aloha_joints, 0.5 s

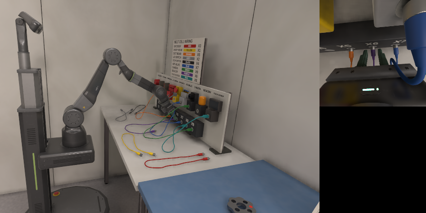R joints 1 38 78 0 29 -1, 713 -76 903, 56 -1 -83, -1 -100 0, 30. Torso joints 346. Base. Camera 71 -1287 1328, 39 89 -25, 92 -38 7
[0.019, 0.668, 1.366, 0.008, 0.507, -0.018, 0.27, 0.346, 0.000, 0.000, 0.000]

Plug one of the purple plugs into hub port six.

[0.041, 0.510, 1.472, 0.143, 0.573, -0.238, 0.27, 0.346, 0.000, 0.000, 0.000]
